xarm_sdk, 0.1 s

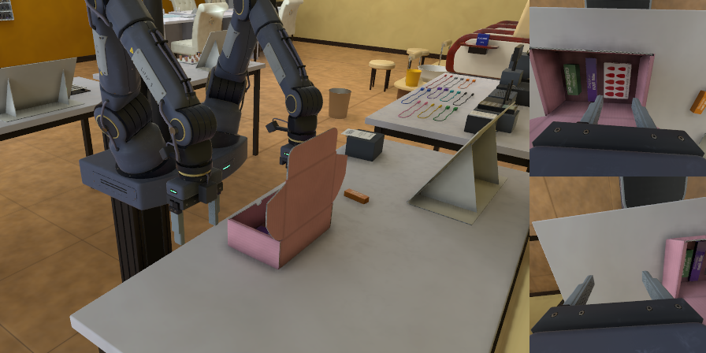R 413 -316 922, 0 0 -100, 4 100 0, 87. L 462 7 907, 0 0 -100, 7 100 0, 52. Base. Camera 969 -885 1409, -51 75 -42, 82 58 3
right.set_servo_cartesian([413.0, -316.1, 921.6, -180.0, 0.1, 177.9])
right.set_gripper_position(673)
left.set_servo_cartesian([461.6, 7.5, 907.1, -179.8, 0.1, 175.9])
left.set_gripper_position(400)
base.move(0.0, 0.0, 0.0)

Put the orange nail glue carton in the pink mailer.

right.set_servo_cartesian([412.9, -316.1, 921.7, -180.0, 0.1, 177.9])
left.set_servo_cartesian([468.5, 75.3, 908.4, -180.3, -0.1, 174.4])
base.move(0.0, 0.1, 0.0)
